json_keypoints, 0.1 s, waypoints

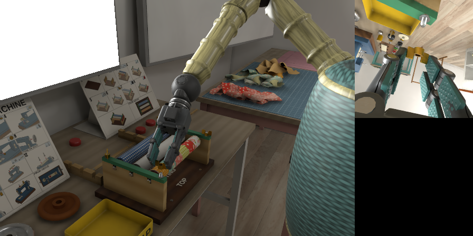R 467 272 947, -23 79 -57, -96 -28 0, 34. Base. Camera 19 851 1394, 52 -75 -41, -81 -59 4
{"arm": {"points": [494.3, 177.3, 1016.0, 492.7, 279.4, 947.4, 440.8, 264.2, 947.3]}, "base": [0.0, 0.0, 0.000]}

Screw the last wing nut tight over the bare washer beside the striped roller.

{"arm": {"points": [489.7, 187.4, 1006.3, 476.0, 286.3, 938.2, 449.0, 278.4, 938.1]}}
